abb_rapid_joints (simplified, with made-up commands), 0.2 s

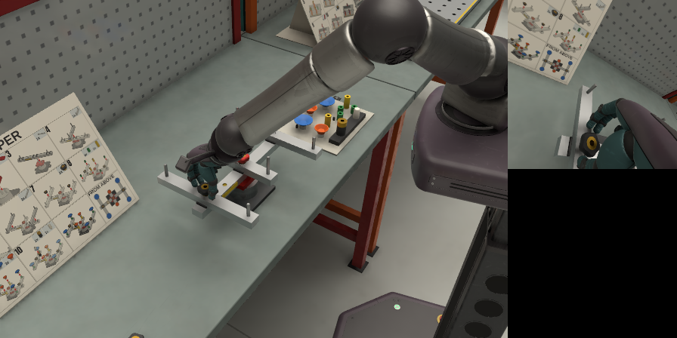R joints -57 61 -36 94 -12 20 84, 567 197 125, -1 -1 -100, 84 -54 0, 42, tips 15 18 124, 23 75 125, 6 75 126, -10 41 66, -21 39 60. Torso joints 864. Base. Camera 165 952 909, 27 -71 -65, -94 -35 0
MoveAbsJ [-57.2,60.9,-36.3,93.5,-11.9,20.1,84.3], v10, fine, tool0;
g_MoveTo 41.7;
Set_thumb [14.8,18.4,124.3];
Set_index [23.4,74.8,125.0];
Set_middle [6.4,75.2,125.6];
Set_ring [-9.9,40.6,66.3];
Set_little [-21.4,38.8,59.8];
Set_torso [864.3];
Set_base [0.0,0.0,0.0];

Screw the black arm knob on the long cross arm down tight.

MoveAbsJ [-45.3,54.2,-27.7,103.3,-31.3,-9.9,61.4], v300, fine, tool0;
g_MoveTo 41.8;
Set_thumb [14.3,18.5,124.3];
Set_index [23.4,75.2,125.1];
Set_middle [6.4,75.1,125.6];
Set_ring [-9.9,39.8,66.2];
Set_little [-21.2,38.6,59.9];
Set_base [0.1,-0.3,0.0];
